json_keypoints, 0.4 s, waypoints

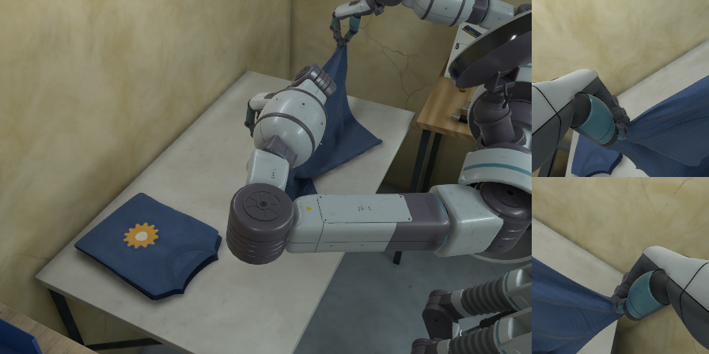R 677 -575 1109, 14 0 -99, 99 -1 14, 0, tips 20 49 153, 30 58 154, 6 63 153. L 682 26 1108, 14 -1 -99, -99 1 -14, 0, tips 22 -42 154, 31 -62 155, 5 -61 154. Base. Camera 151 1087 1989, 33 -67 -66, -90 -44 -1
{"right": {"points": [660.1, -574.1, 1227.5, 667.6, -574.4, 1107.3, 687.4, -574.7, 1110.2], "thumb": [20.1, 48.8, 153.0], "index": [30.3, 58.4, 153.5], "middle": [5.9, 62.7, 153.4]}, "left": {"points": [665.3, 27.0, 1226.9, 672.0, 26.4, 1106.7, 691.8, 26.1, 1109.5], "thumb": [22.2, -42.0, 153.9], "index": [31.4, -62.0, 154.8], "middle": [5.4, -61.1, 153.8]}, "base": [0.0, 0.0, 0.000]}

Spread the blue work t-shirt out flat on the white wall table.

{"right": {"points": [691.2, -574.6, 1189.5, 695.8, -575.6, 1069.1, 715.6, -575.8, 1071.6], "thumb": [25.3, 78.3, 140.1], "index": [27.9, 41.2, 145.1], "middle": [6.7, 54.1, 149.3]}, "left": {"points": [697.1, 24.9, 1189.7, 701.5, 24.5, 1069.3, 721.4, 24.2, 1071.7], "thumb": [24.7, -74.3, 141.3], "index": [28.0, -40.5, 145.0], "middle": [6.6, -52.3, 148.9]}}
